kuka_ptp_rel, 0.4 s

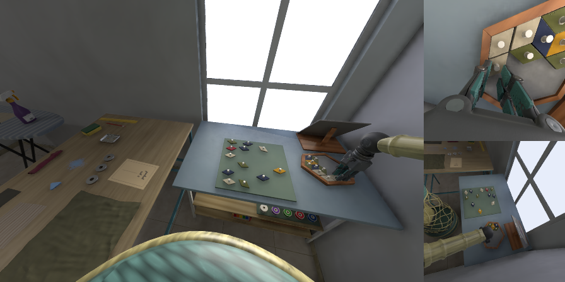R joints 118 41 35 90 115 57 -81, 811 -369 43, 0 1 -100, 93 37 0, 23. Torso joints 614. Camera 125 37 669, 67 33 -67, 45 -89 0

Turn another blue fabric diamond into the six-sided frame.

PTP_REL {A1 3.78, A2 -0.61, A3 -0.74, A4 2.69, A5 1.31, A6 1.08, A7 3.63}
